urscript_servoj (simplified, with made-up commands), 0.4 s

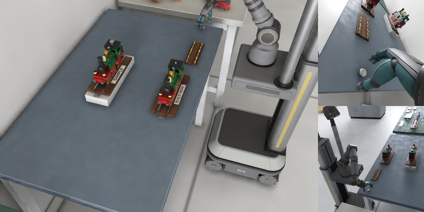R joints 0 34 -52 105 62 82 -136, 396 -173 37, 0 0 -100, 50 86 0, 66, tips 13 0 105, 20 79 106, 6 79 106. Torso joints 465. Base. Camera 143 1389 1061, 22 -64 -74, -95 -31 -1
servoj([0.0047, 0.5986, -0.9063, 1.8284, 1.0755, 1.4273, -2.3786])
rq_move(46)
set_thumb([0.013, 0.000, 0.105])
set_index([0.020, 0.079, 0.106])
set_middle([0.006, 0.079, 0.106])
set_torso([0.465])
set_base([0.000, 0.000, 0.0000])

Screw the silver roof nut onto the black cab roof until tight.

servoj([-0.0008, 0.5939, -0.9070, 1.8365, 1.0743, 1.4202, -2.3789])
rq_move(47)
set_middle([0.006, 0.078, 0.106])
